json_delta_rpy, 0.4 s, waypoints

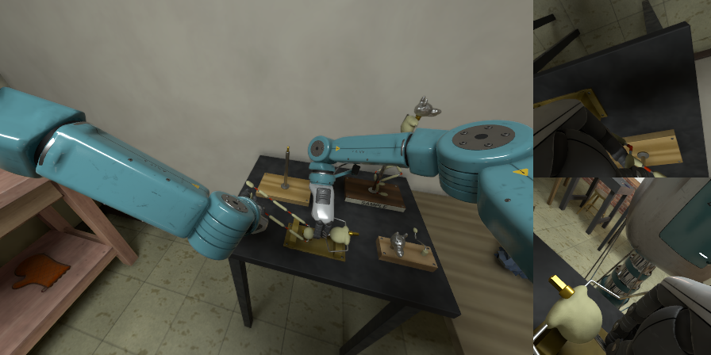R 459 -191 912, -4 -4 -100, -94 34 3, 0, tips 15 45 124, 21 53 126, 4 52 125. L 494 -11 1033, 99 -8 -14, 16 40 90, 1, tips 23 -36 125, 16 -58 125, 7 -45 63. Base. Head -6 40. Camera 150 -8 1379, 76 -8 -64, -10 -99 0

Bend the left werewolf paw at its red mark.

{"right": {"position": {"x": -0.8, "y": -0.5, "z": -6.0}, "rotation": {"roll": 0.0, "pitch": 0.2, "yaw": 0.1}, "thumb": {"thumb_x": 1.4, "thumb_y": 5.2, "thumb_z": -1.6}, "index": {"index_x": -0.6, "index_y": -5.3, "index_z": -2.0}, "middle": {"middle_x": 0.1, "middle_y": -1.0, "middle_z": 0.2}}, "left": {"position": {"x": -1.9, "y": -7.8, "z": -3.6}, "rotation": {"roll": 13.9, "pitch": -4.7, "yaw": 0.4}, "grip": 0.00, "thumb": {"thumb_x": -6.6, "thumb_y": -10.0, "thumb_z": -3.4}, "index": {"index_x": 1.8, "index_y": 9.6, "index_z": -3.1}, "middle": {"middle_x": 0.0, "middle_y": 0.0, "middle_z": -0.2}}, "base": {"forward": -0.2, "left": -0.3, "turn_left": 0.0}, "head": {"pan": 0.2, "tilt": -0.1}}
